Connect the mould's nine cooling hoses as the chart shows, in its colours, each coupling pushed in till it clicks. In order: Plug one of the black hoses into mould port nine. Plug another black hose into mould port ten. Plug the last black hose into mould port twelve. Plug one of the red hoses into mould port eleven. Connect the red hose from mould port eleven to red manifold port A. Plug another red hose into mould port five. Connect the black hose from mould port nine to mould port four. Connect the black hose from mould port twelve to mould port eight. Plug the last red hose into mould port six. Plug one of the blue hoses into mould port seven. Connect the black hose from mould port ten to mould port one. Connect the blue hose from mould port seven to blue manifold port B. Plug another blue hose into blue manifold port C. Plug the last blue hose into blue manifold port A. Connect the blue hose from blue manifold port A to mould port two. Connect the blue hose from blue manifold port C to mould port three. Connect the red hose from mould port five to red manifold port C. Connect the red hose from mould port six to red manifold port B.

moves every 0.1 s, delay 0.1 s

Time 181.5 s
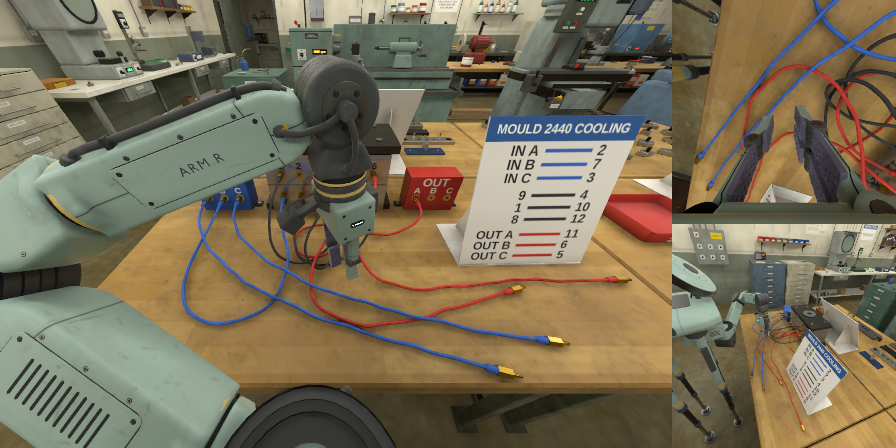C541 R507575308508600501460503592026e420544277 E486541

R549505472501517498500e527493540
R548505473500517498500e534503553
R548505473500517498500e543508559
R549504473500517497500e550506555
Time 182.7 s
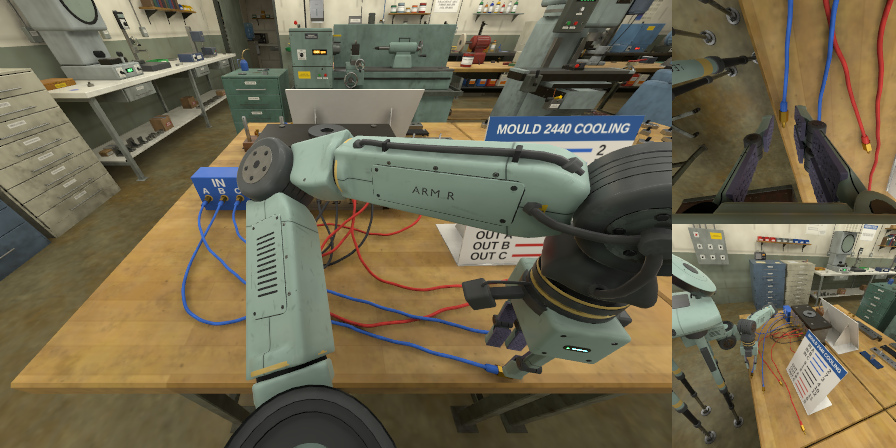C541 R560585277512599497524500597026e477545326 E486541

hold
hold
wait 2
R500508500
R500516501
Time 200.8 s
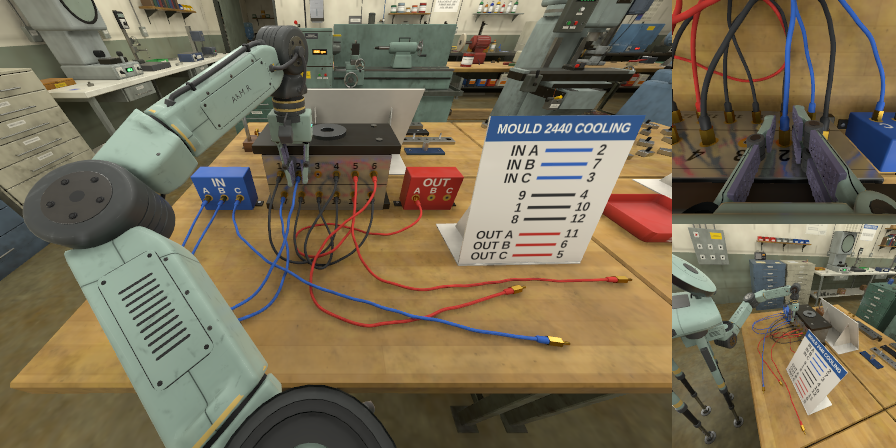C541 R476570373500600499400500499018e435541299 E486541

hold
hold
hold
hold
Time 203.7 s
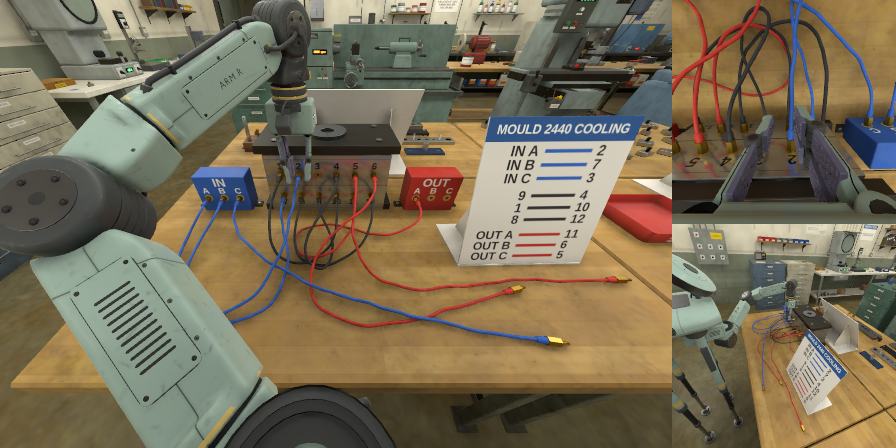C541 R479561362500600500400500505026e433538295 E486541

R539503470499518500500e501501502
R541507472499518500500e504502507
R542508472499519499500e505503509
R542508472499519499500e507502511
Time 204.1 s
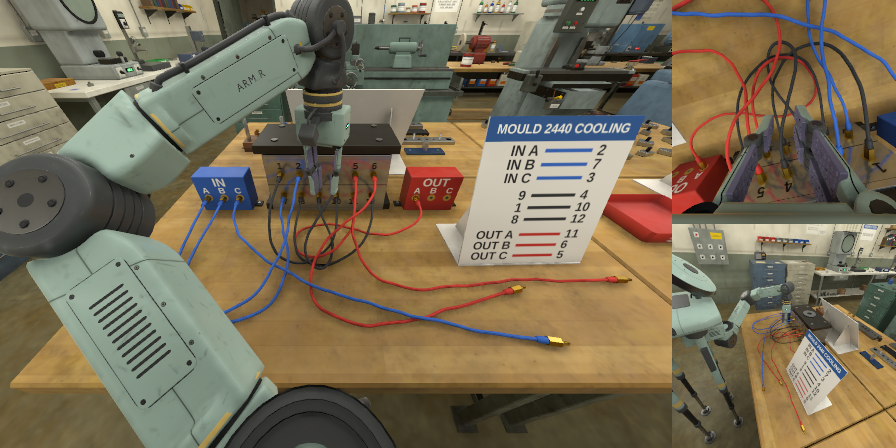C541 R496563349499600500405499530026e434537294 E486541

R542508472499518499500e510502513
R542508472499518500500e513501515
R542509472500519500500e516500516
R542508472500519499500e518499517
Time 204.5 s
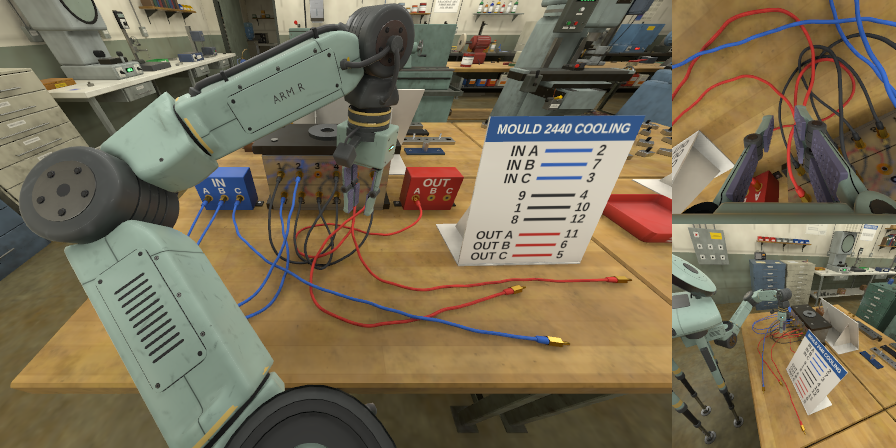C541 R514566337499600500416499555026e438537299 E486541

R542508472499519499500e521499518
R542508473499518499500
R542508473499518499500
R541508472500518500500
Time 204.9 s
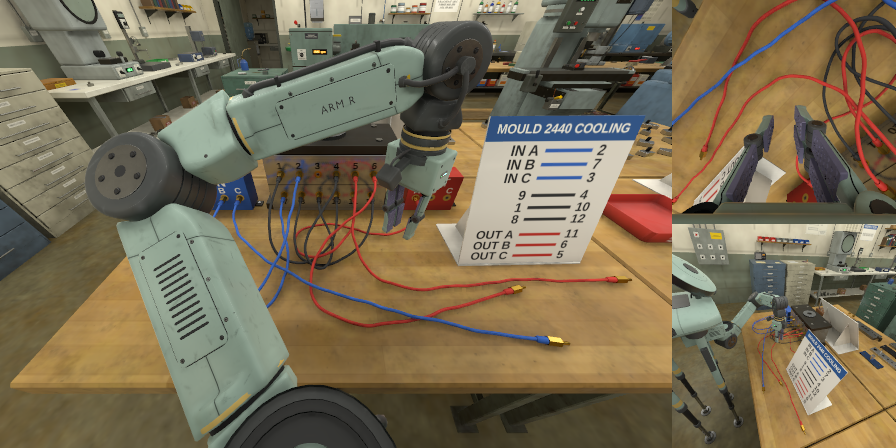C541 R532570325499600500435500576026e447536307 E486541

R541508472500518500500
R541508472500518499500e536504522
R541508473499518499500e541510525
R540508473499518499500e543507521
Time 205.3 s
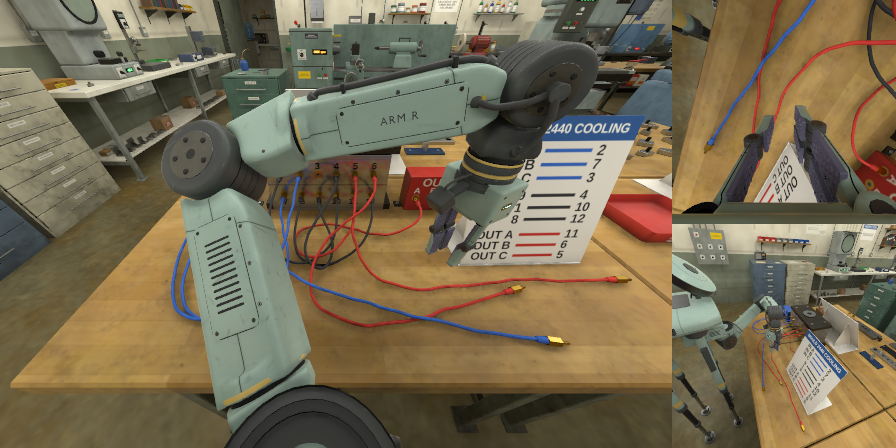C541 R550573313499600500458499591026e461536316 E486541

R540508472500518499500
R542508471500519499500
R541508473500519500500
R541508473500518500500
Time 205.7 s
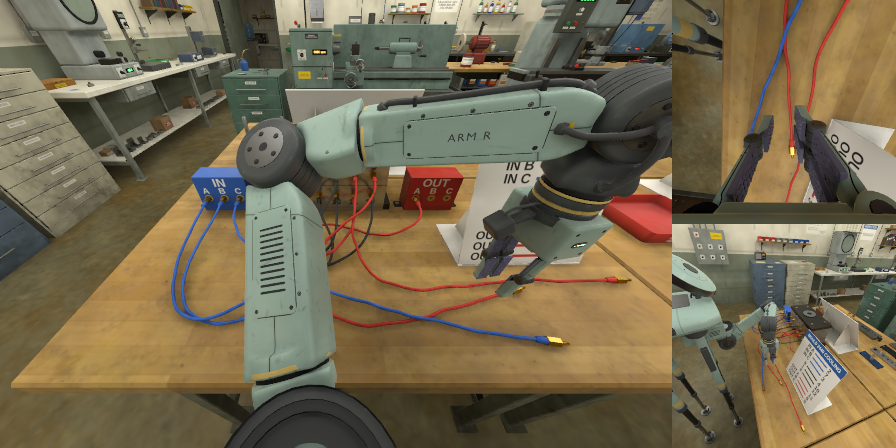C541 R568577301499600500484500599026e481538323 E486541

R540508473500517499500e552513508
R539510474500517499500e551517507
R531516479499514499500
R517520488500508499500
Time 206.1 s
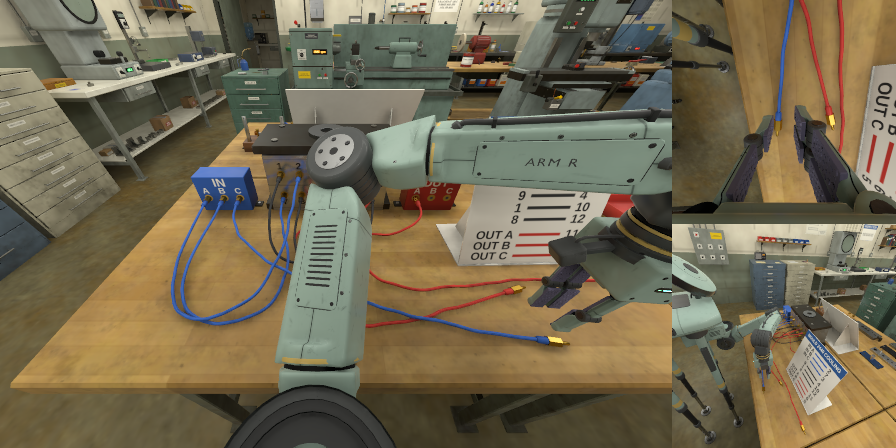C541 R584581290499600500510500599026e503541326 E486541

R506518496
R502509500
hold
hold
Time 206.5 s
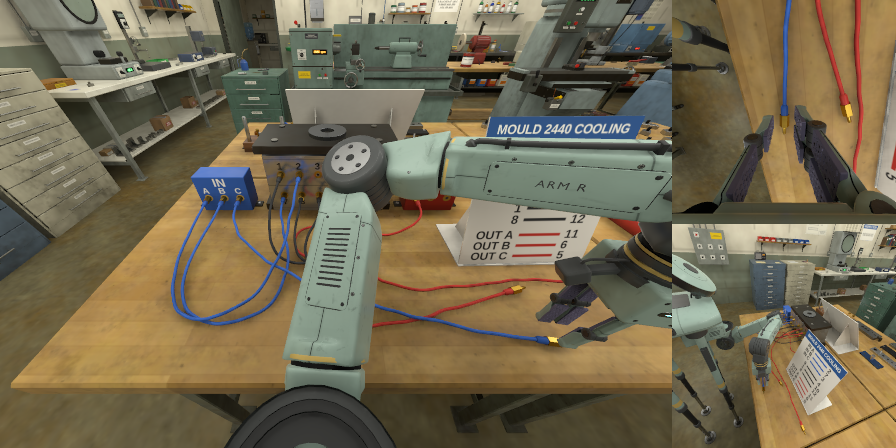C541 R587587288500600500515500599026e509545327 E486541

hold
hold
R499509501
R499517501
R499521501
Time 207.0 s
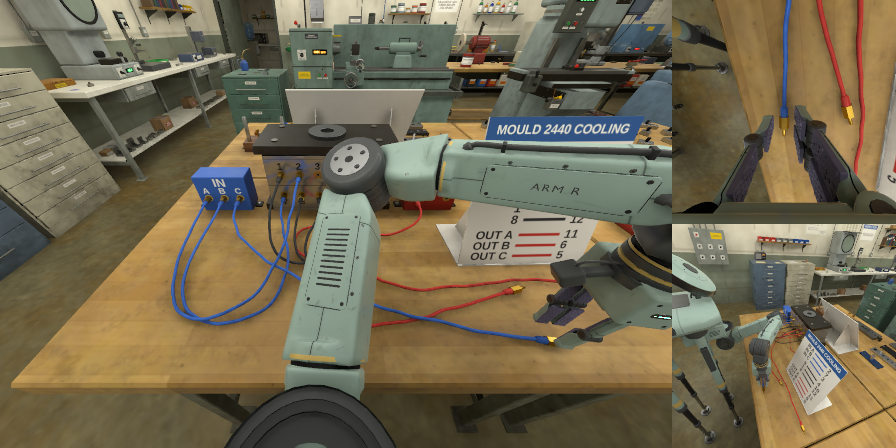C541 R587589288500600500515500599026e508545327 E486541

R500520501
R500516501e499505502
R500511500e499503501
R500506499e500501500
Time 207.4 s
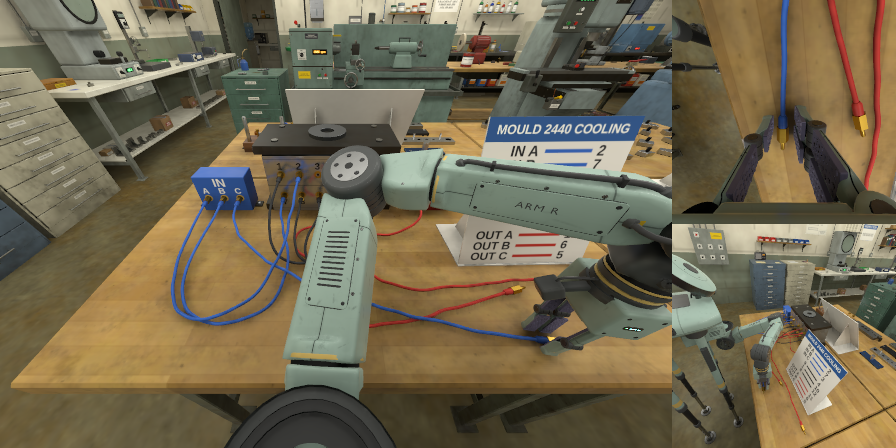C541 R587597289500600500514500599026e508549329 E486541

R500503500
R500502500500500500475
hold
hold
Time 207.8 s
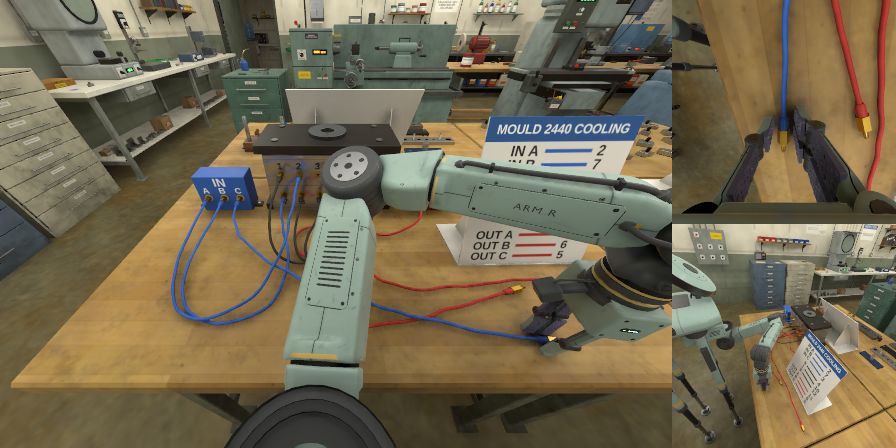C541 R587597288500600500514500599022e508549329 E486541

hold
R500502501
hold
hold
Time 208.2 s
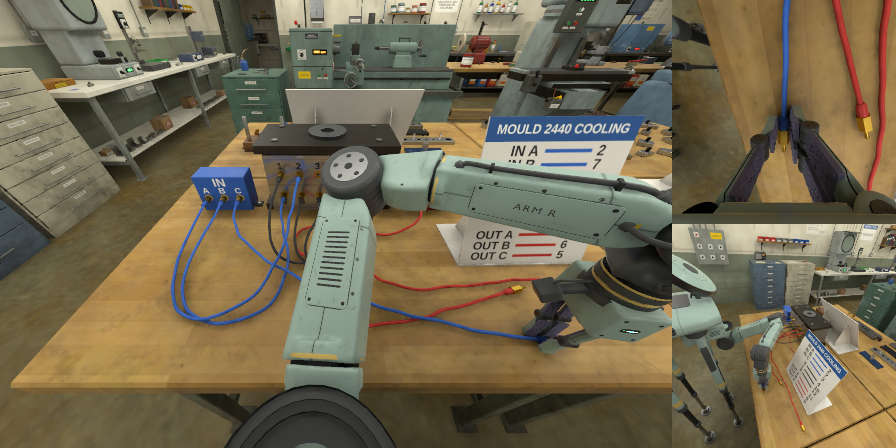C541 R587597288500600500514500599014e508549329 E486541

hold
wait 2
R500489501
R499476502
R493464505500497500500
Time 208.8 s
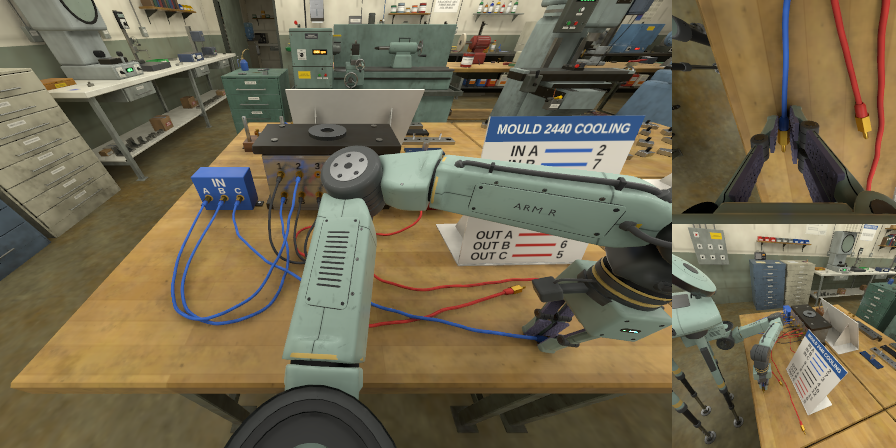C541 R587596288500600500514500599014e507549329 E486541

R486459510500493500500e484481494
R475468518500487500500e470484496
R466480524500483501500e460491498
R462489528500481501500e455497498
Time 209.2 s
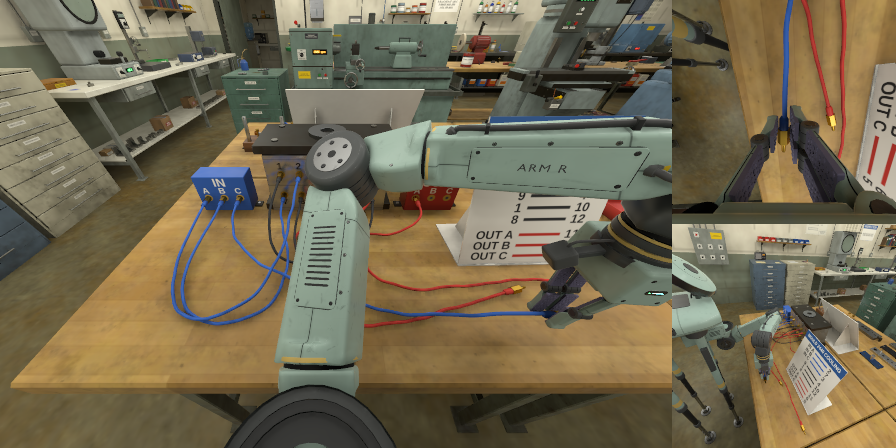C541 R581581293500600500504500600014e500543327 E486541

R462492528500481501500e455499496
R462493527500481501500e456500495
R461493528500481500500e456502493
R462494527500481500500e458503491
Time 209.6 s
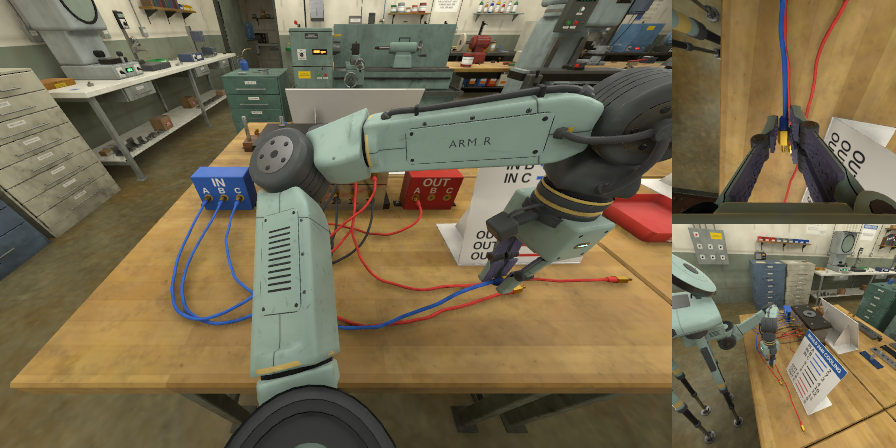C541 R565577305500600500476500597014e481542325 E486541

R462494527500481501500e460501488
R461494528500481501500
R462494528500481501500
R462493528500480501500
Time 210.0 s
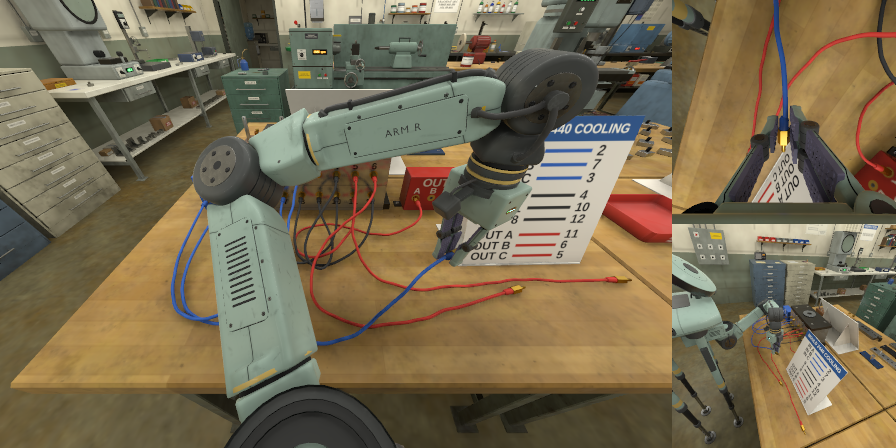C541 R548574316500600500450500587014e463543321 E486541

R463493527500481501500
R462493527500481500500
R462494527500481500500e473499481
R462494527501482501500
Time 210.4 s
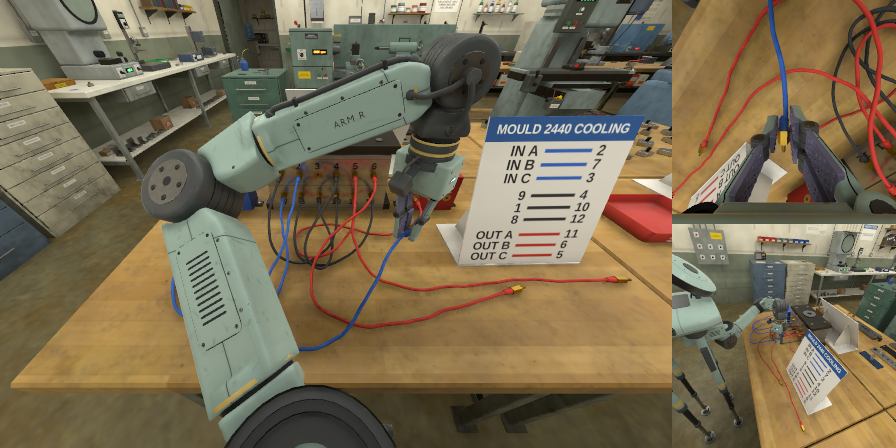C541 R532571328500600499427501568014e449545314 E486541

R462493528501481501500
R463493528500481500500
R462493528500481500500
R462494527501481501500
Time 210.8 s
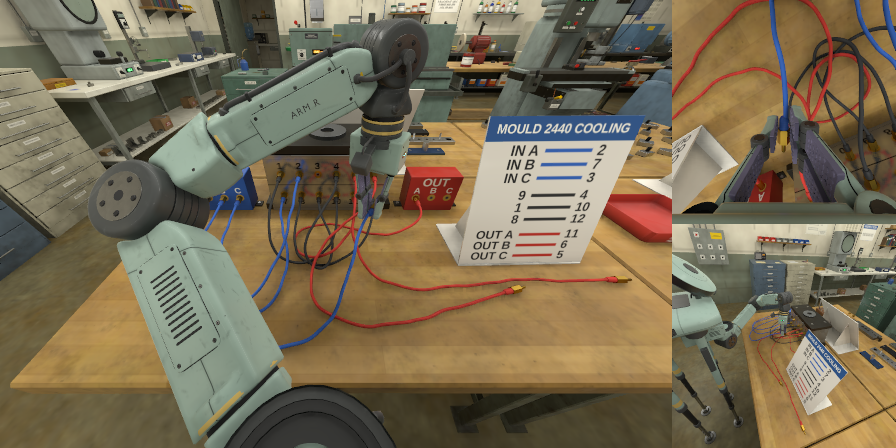C541 R515568340500600499411501545014e440545307 E486541

R462494527501481501500e489495486
R462493528500481501500
R462494528500481500500
R468499528501484500500
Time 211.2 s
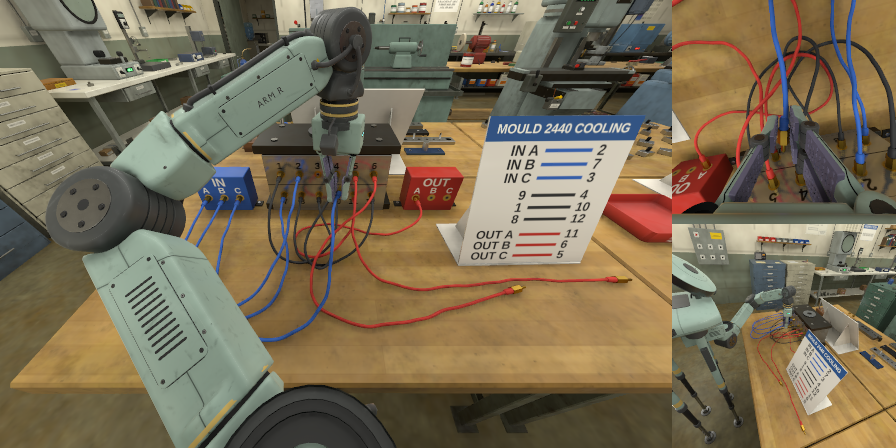C541 R499565352500600499402500518014e435544301 E486541

R476505528501488501500
R487511526500493501500e503502505
R495514521
R499510513
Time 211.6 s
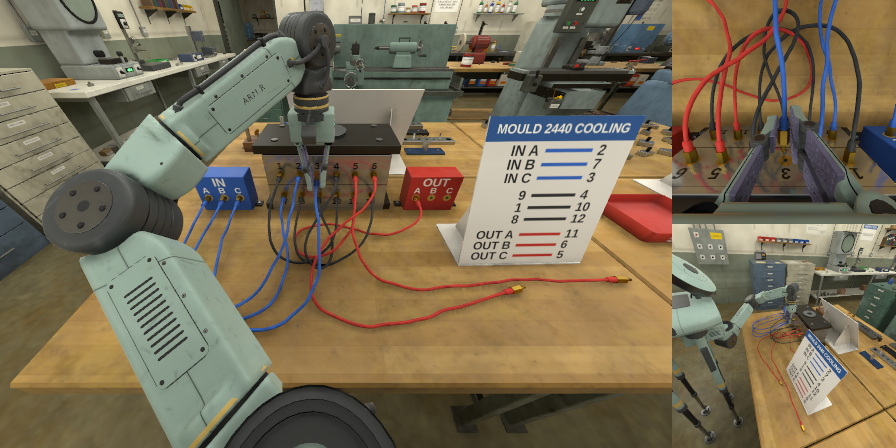C541 R488567363500600499400500500014e435545302 E486541

hold
R501500500501500500500
hold
hold
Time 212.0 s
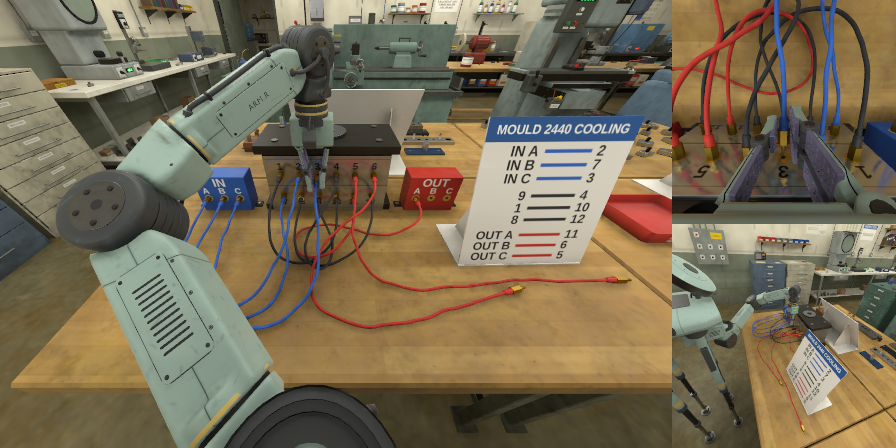C541 R488570366500600500400500499014e435546303 E486541

R501500503499499500500
R501500506498499500500
R500501509
R500501509
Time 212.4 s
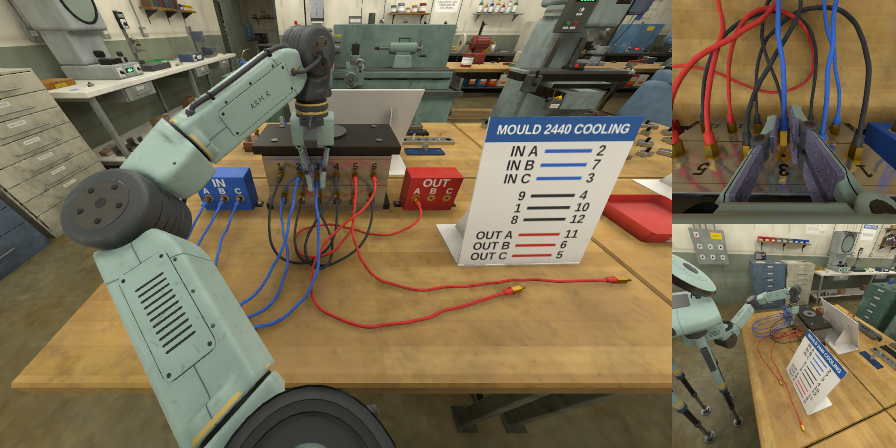C541 R488570368500600498400500498014e437546304 E486541

R500500509
R500499509
R500499510
R500500510
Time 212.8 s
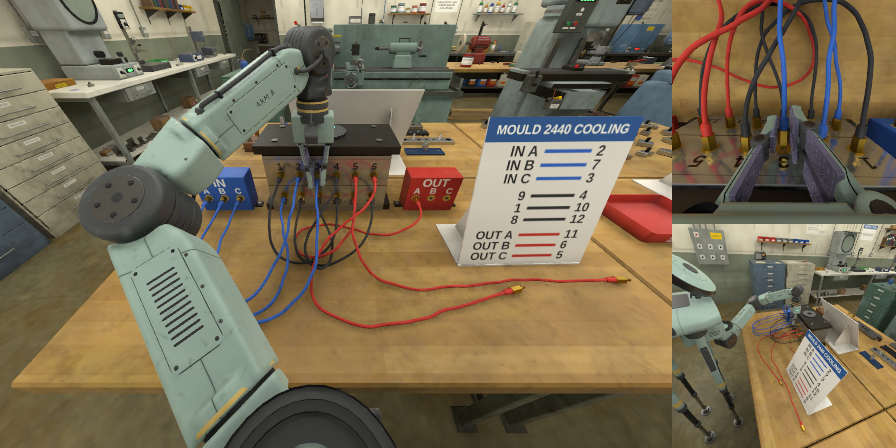C541 R488570371500600497400500498014e439546307 E486541

R500500511
R500500512
R500500509
hold
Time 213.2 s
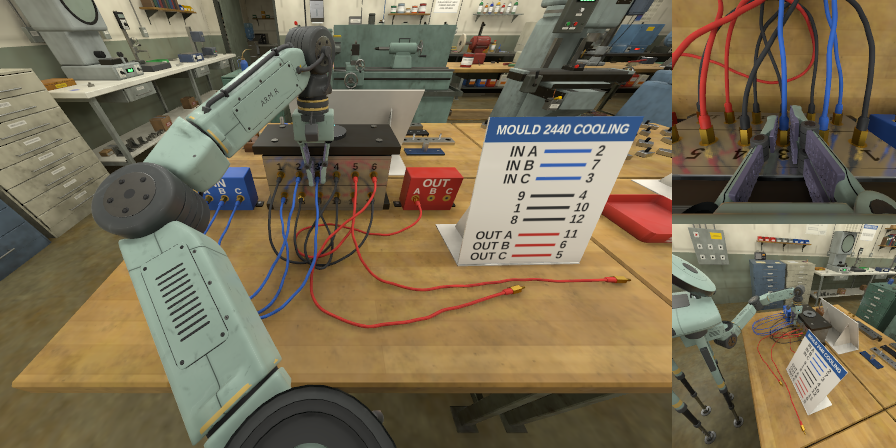C541 R488570373500600496400500499014e441546308 E486541

R500500504
R500500501503499500500
R500500500
R500500499
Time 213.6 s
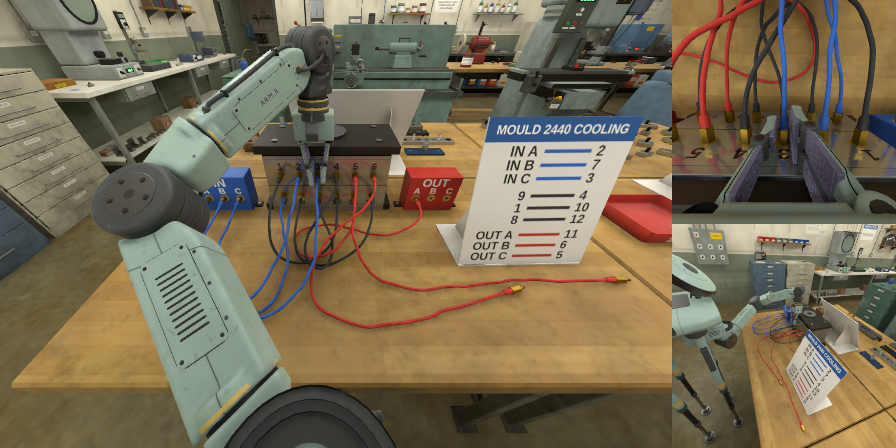C541 R488570373500600497400500498014e440546308 E486541

R500500499
hold
hold
R500500499500500500512
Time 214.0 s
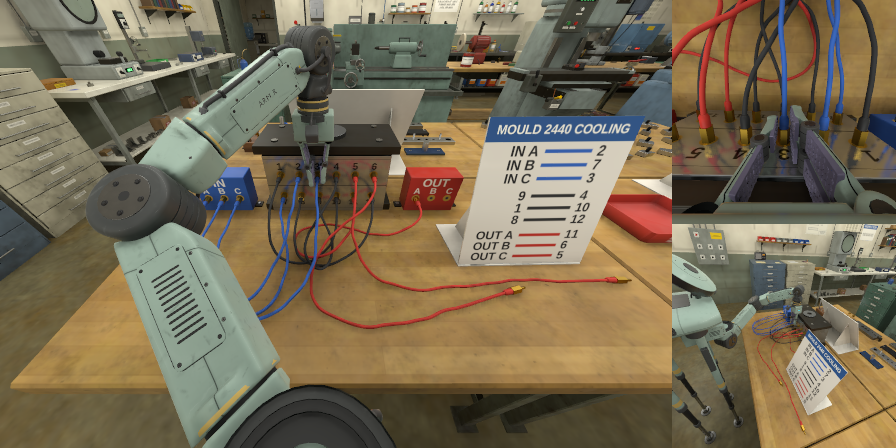C541 R488570373500600498400500498014e440546307 E486541

hold
hold
hold
hold
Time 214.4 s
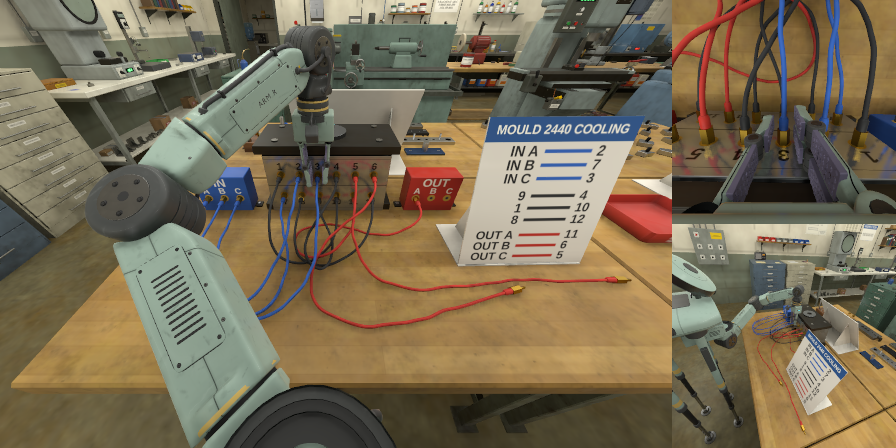C541 R488570373500600499400500498027e439546307 E486541

hold
R500495495
R500486487e498490492
R505478477500502500500e497485488
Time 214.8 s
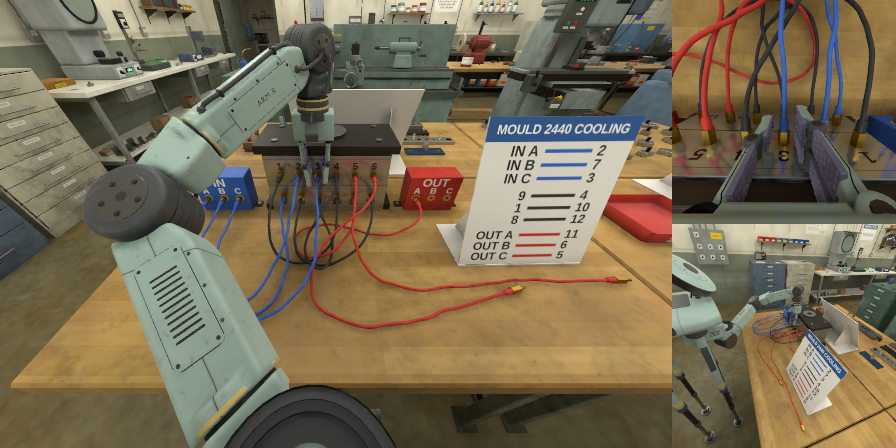C541 R488568371500600498400500498026e439546307 E486541

R513474468500505500500e498482486
R524478463500508500500e500483488
R535488463499511500500e504488496
R542496466499513500500e508493503
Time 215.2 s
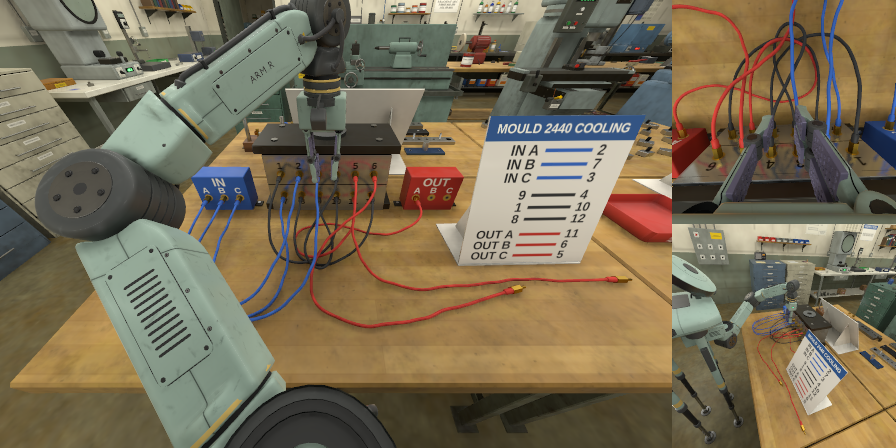C541 R495559357500600499400500507026e438539301 E486541

R544499467499515500500e511496507
R545500466499515500500e513496509
R546500467500515499500e516495511
R545500467500515499500e519494512
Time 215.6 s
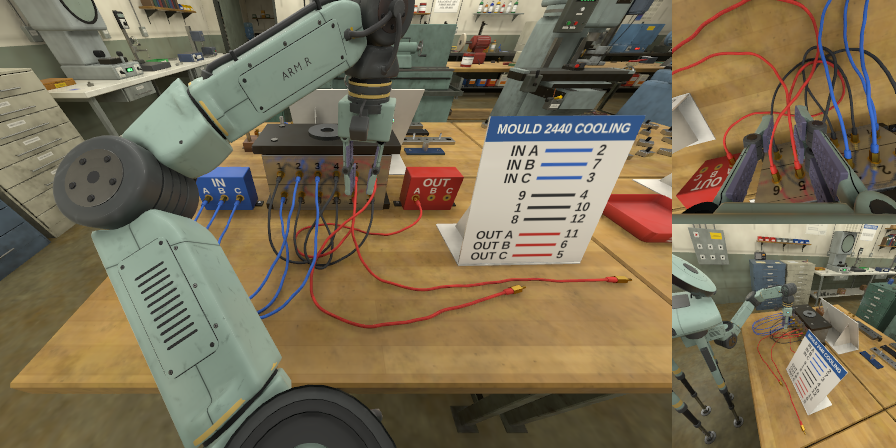C541 R514558343499600499404499527026e443536303 E486541

R544500468499515499500e522494512
R545500468499515499500
R545501469499514500500
R546502471500515500500
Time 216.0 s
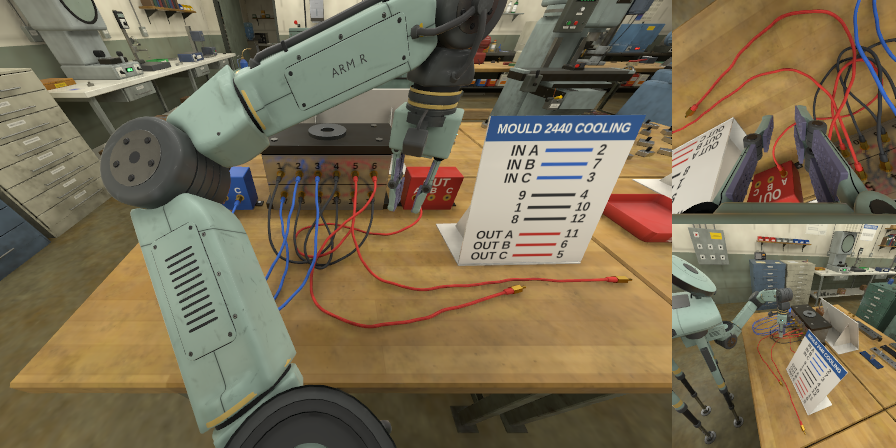C541 R533558329499600499412500548026e452533308 E486541

R550504474500516499500
R551505480499515499500e545506524
R552507485499515499500e550509525
R553509490500515499500e550506518
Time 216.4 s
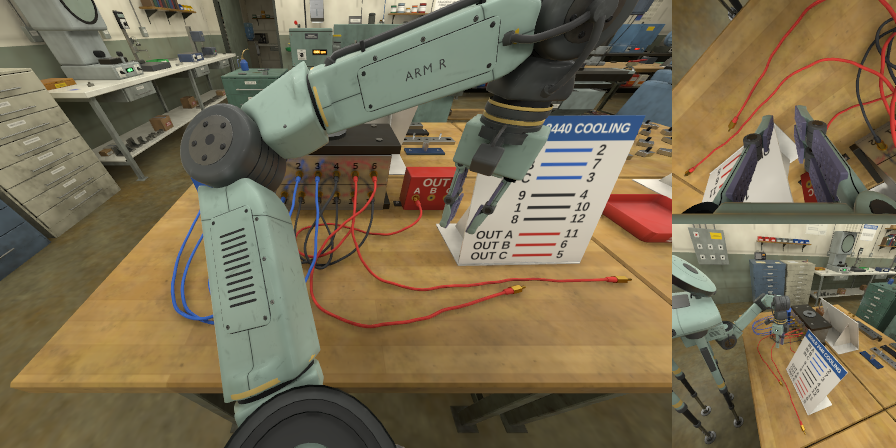C541 R554560319499600499425500566026e469532316 E486541

R554511493500515499500e550503512
R554512497500514499500e550504508
R553513500500514499500e549506506
R553513502501514499500e549507503
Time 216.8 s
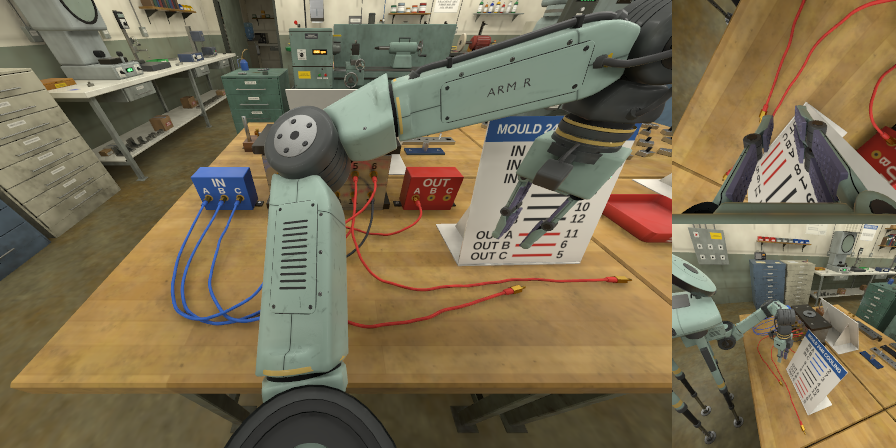C541 R578564317499600499441500581026e491534322 E486541

R554513502501514499500e550508500
R554513502501514499500e551510497
R554513502501514499500e550511494
R553513502500514499500e550511490
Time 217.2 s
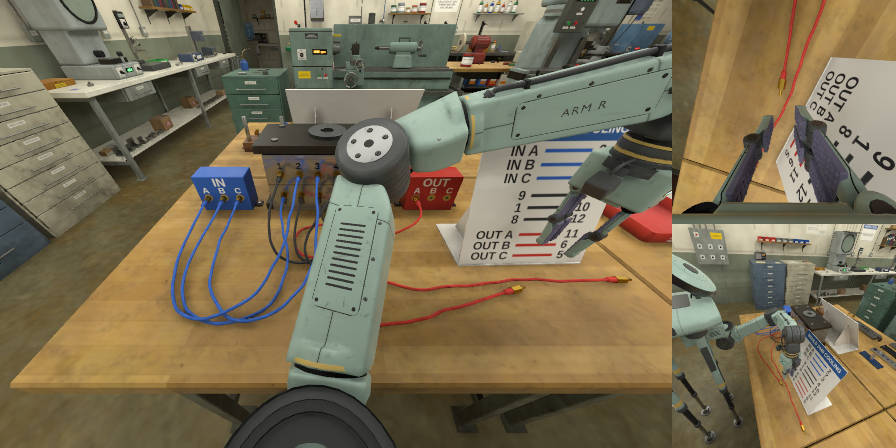C541 R600570317498600499460500592026e513537322 E486541

R554513502500515499500e550511486
R554513502501515498500e550511482
R554513502501514498500e551513477
R552514502501513499500e551511470
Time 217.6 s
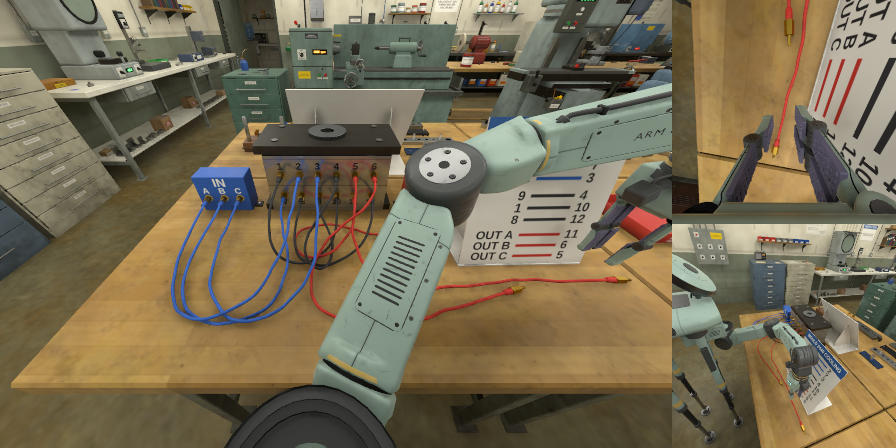C541 R624576317499600499480501598026e536542316 E486541

R552515502501514499500e553510462
R541518502502511499500e540511468
R523522502502506499500
R509520503
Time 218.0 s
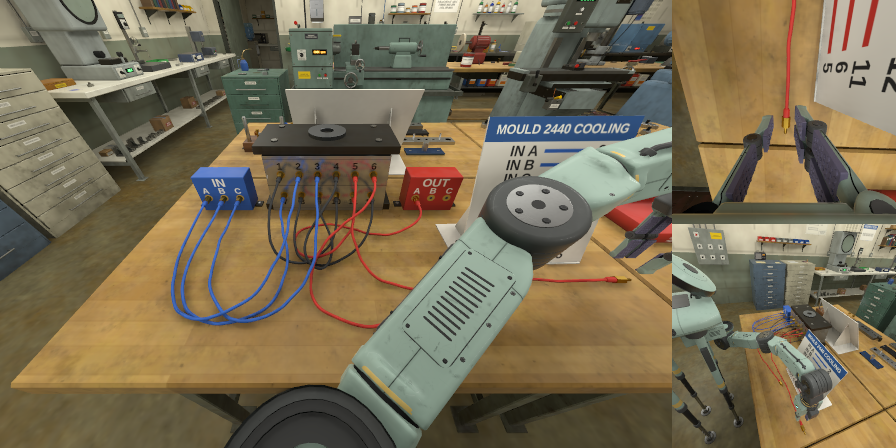C541 R643583318498600499498501600026e558548302 E486541

hold
R500502502500500499500
hold
hold
